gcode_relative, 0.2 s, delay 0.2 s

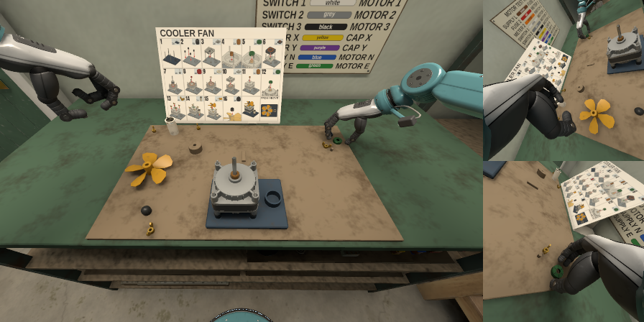R 635 -314 27, -1 -1 -100, 58 82 -1, 39, tips 15 20 124, 24 74 125, 6 74 125. L 499 284 202, 0 0 -100, -70 71 0, 13, tips 17 -27 106, 17 -67 107, 6 -43 75. Base. Head 0 48. Camera 200 0 398, 67 0 -74, 0 -100 0

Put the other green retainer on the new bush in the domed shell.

T1 G91 G1 X0.0 Y0.0 Z0.0 A0.0 B0.0 C0.0 S30.2
T1 M100 (thumb) -0.1 6.3 0.0
T1 M100 (index) 0.0 -3.4 0.0
T1 M100 (middle) 0.0 -3.3 0.0
T2 G91 G1 X0.0 Y0.0 Z0.0 A0.0 B0.0 C0.0 S12.8
